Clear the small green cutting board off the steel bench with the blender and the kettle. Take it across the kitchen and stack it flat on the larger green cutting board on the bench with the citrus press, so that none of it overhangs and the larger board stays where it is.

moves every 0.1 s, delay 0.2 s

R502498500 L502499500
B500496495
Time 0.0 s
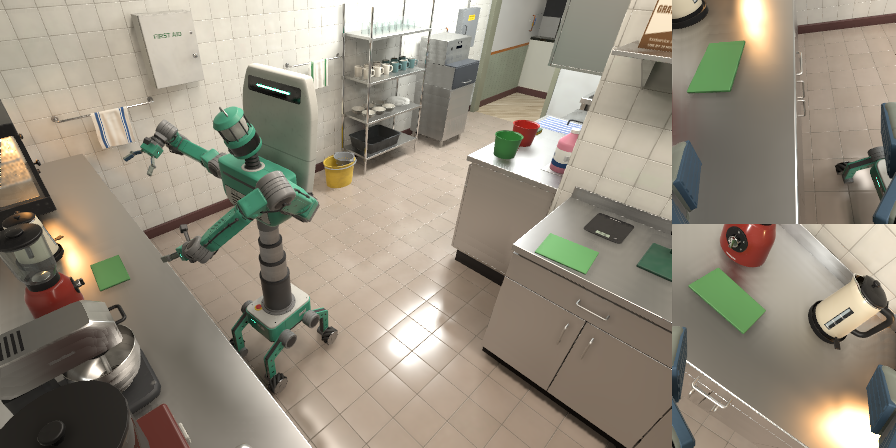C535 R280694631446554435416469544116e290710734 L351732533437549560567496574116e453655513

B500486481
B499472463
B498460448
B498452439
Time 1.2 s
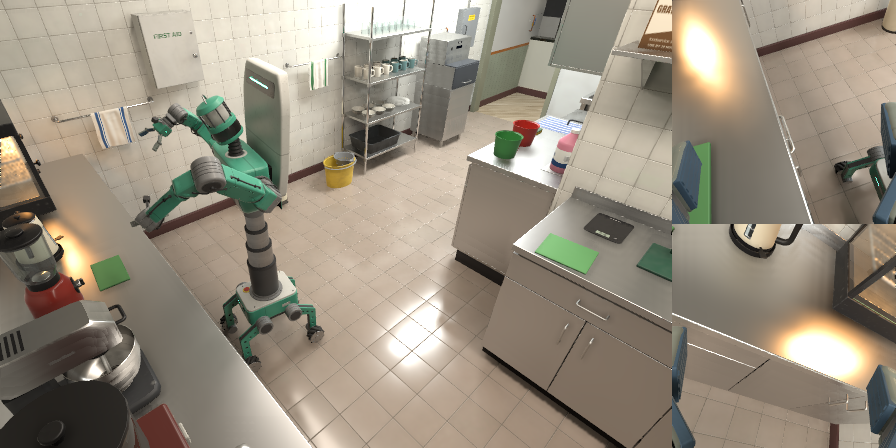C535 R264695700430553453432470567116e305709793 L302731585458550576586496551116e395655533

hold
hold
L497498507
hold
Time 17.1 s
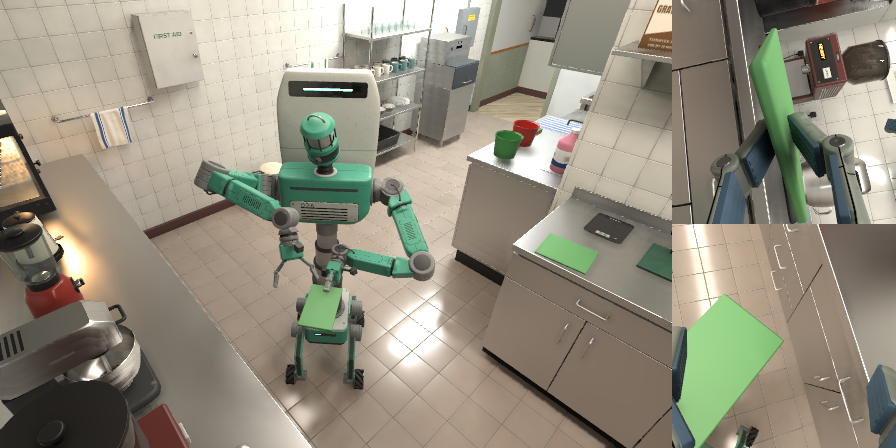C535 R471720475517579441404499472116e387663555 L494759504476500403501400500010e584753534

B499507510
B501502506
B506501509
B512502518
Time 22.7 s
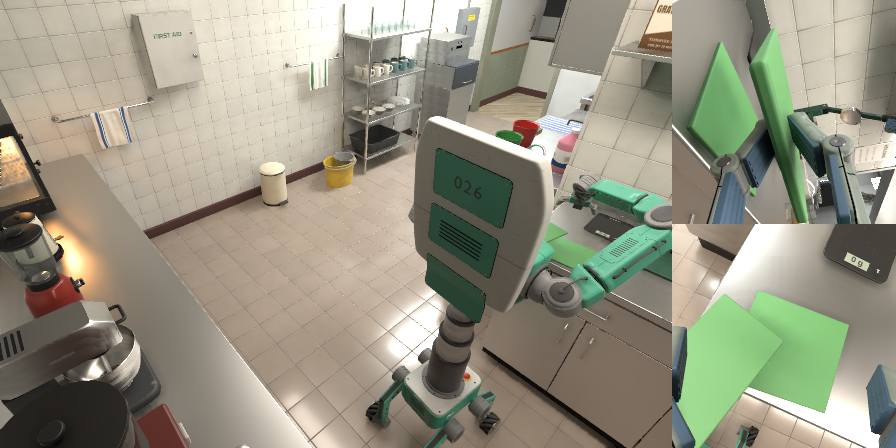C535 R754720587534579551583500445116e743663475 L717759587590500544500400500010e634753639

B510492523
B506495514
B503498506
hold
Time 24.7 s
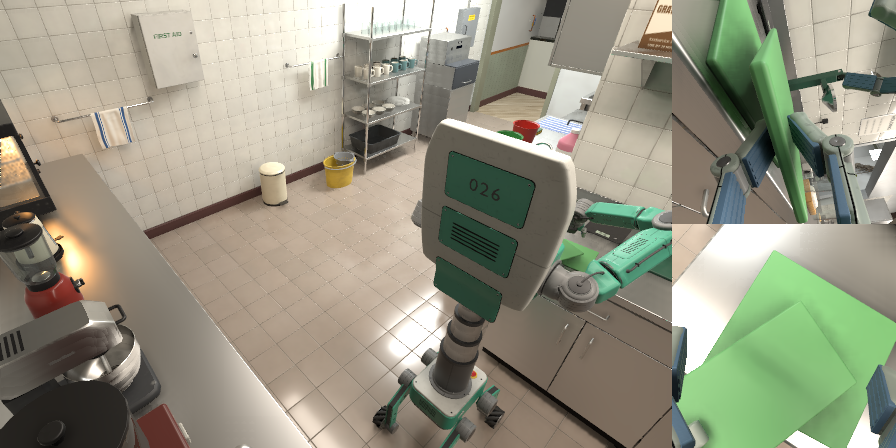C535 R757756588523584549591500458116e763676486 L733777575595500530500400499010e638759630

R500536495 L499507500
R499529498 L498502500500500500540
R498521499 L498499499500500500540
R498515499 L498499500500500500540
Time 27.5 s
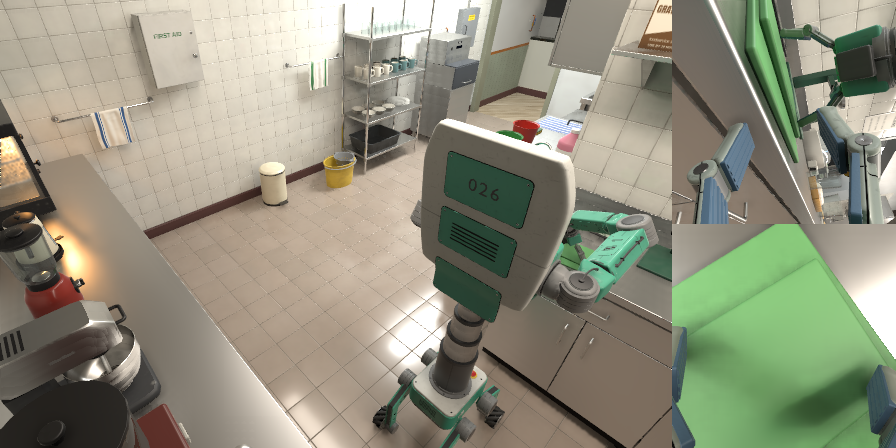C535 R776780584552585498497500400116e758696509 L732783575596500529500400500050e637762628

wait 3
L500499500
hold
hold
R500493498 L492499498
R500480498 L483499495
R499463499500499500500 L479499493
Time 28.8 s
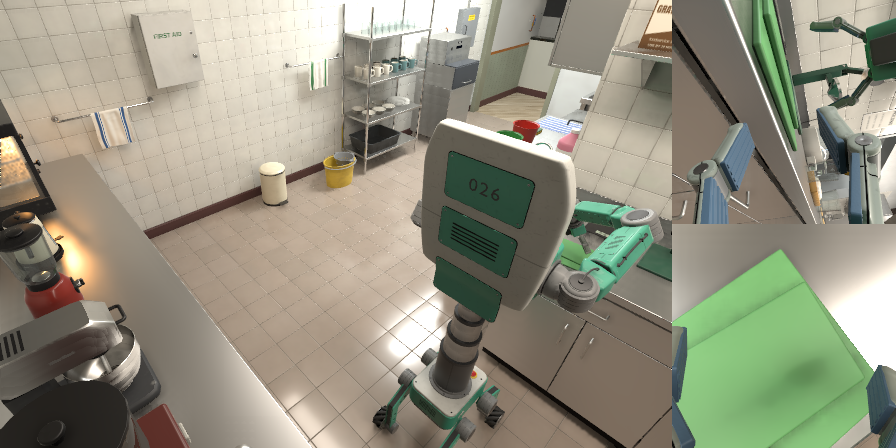C535 R776765584553585499497500400116e757689507 L725783573596500529500400500050e634764629

R490469503501483497500
R490469503501483497500
R489469503501484497500e502489487
R490471503500485497500
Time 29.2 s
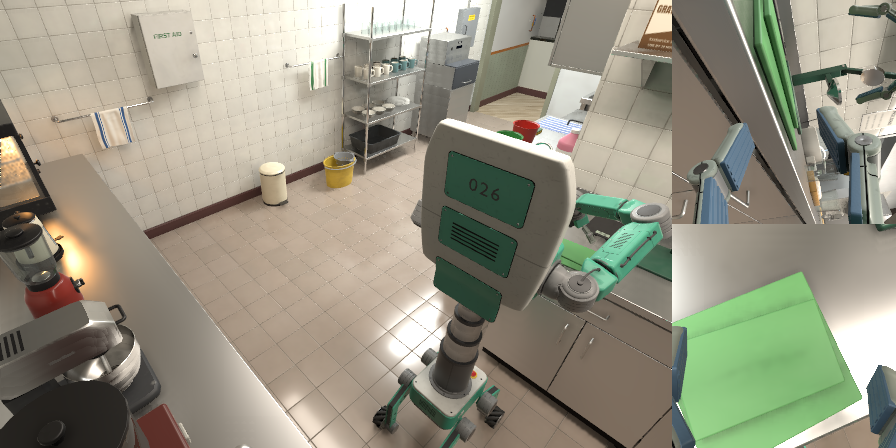C535 R772752586555583513521501402116e757680501 L724783573596500529500400500050e634764629

R491474503500485497500
R492478502501488498500
R494485501501492499500
R497491500500496499500
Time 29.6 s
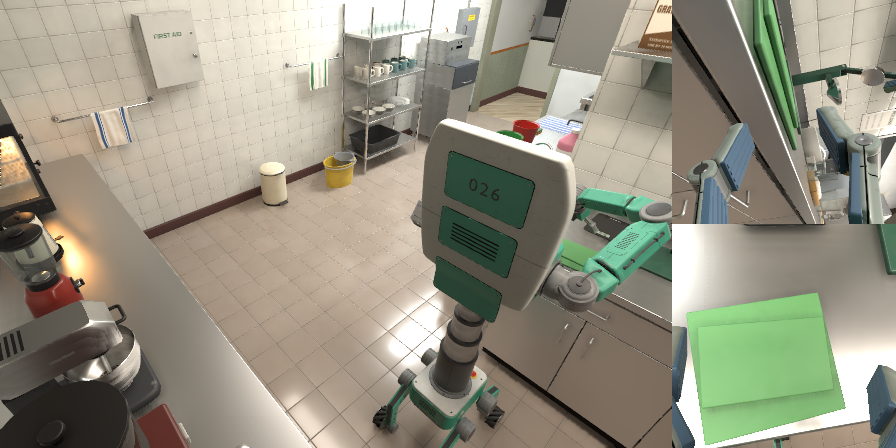C535 R768741587554580526543500410116e758674495 L724783573596500529500400500050e634764629

hold
hold
hold
hold
R499499500
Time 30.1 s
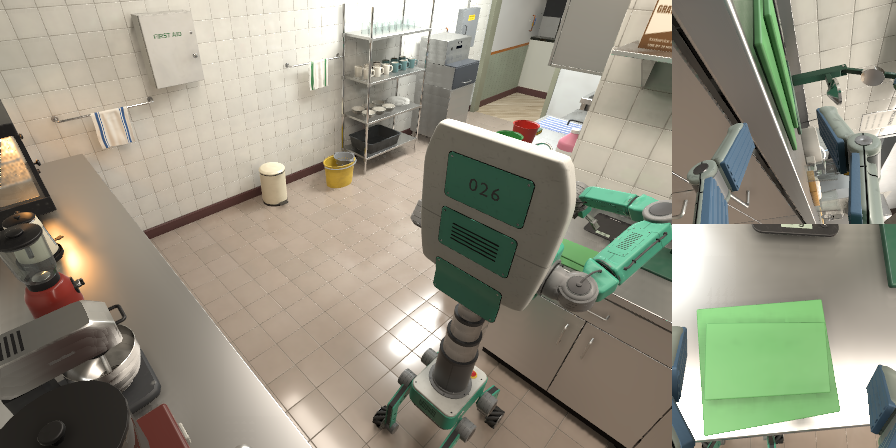C535 R767738587553580528547500412116e758672492 L724783573596500529500400500050e634764629

L498498499
R498499500
R498499500
hold
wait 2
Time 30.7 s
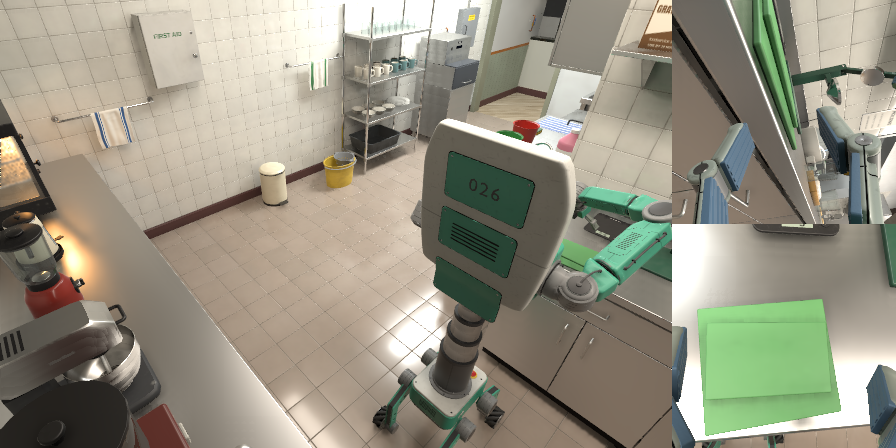C535 R767738588553580528547500412116e758672493 L724783572596500529500400500050e634764629

hold
hold
hold
hold
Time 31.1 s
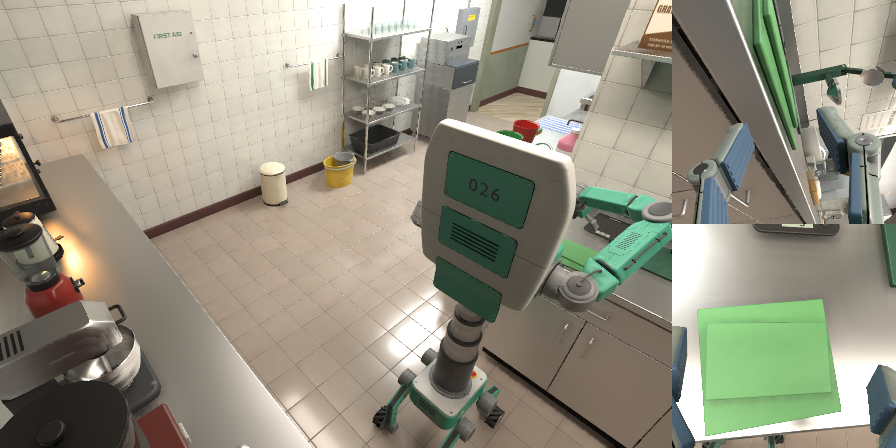C535 R767738588553580528547500412116e758672493 L724783573596500529500400500050e634764629

hold
hold
hold
hold
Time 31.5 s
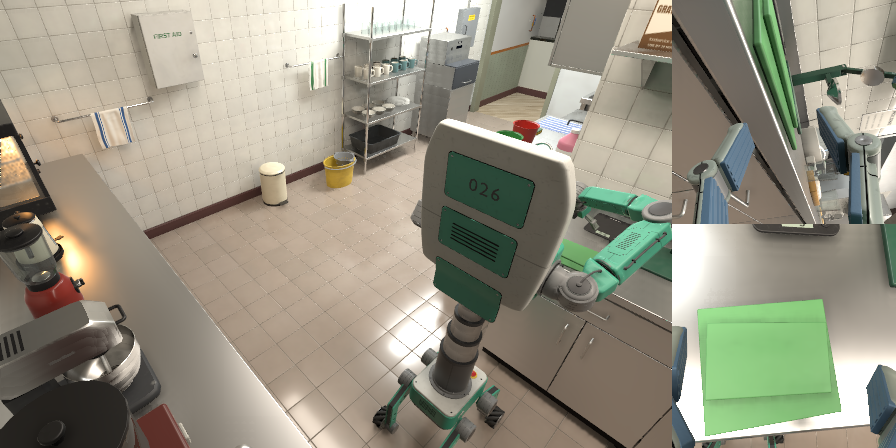C535 R767738588553580528547500412116e758672493 L724783573596500529500400500050e634764629

done
